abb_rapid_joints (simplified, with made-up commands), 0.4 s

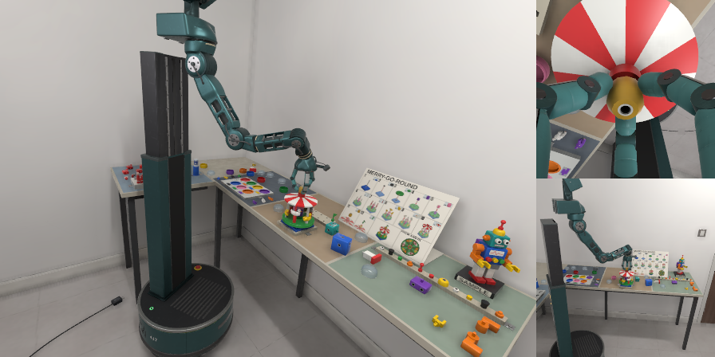R joints -4 28 78 32 -83 127, 565 89 987, -1 0 -100, -50 -86 1, 25, tips 0 -21 152, 18 10 152, -18 10 152. Torso joints 830. Base. Camera 834 -993 1391, -36 88 -32, 91 40 9
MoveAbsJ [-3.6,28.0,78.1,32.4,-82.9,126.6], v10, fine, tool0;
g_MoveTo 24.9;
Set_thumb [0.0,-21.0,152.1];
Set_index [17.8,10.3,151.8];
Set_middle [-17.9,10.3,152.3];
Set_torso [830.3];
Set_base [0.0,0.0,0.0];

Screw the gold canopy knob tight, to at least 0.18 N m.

MoveAbsJ [-8.7,23.0,86.5,7.7,-70.4,168.7], v300, fine, tool0;
g_MoveTo 9.5;
Set_thumb [0.0,-9.0,146.1];
Set_index [2.8,1.3,143.8];
Set_middle [-1.9,1.3,143.3];
Set_base [0.3,0.0,0.0];
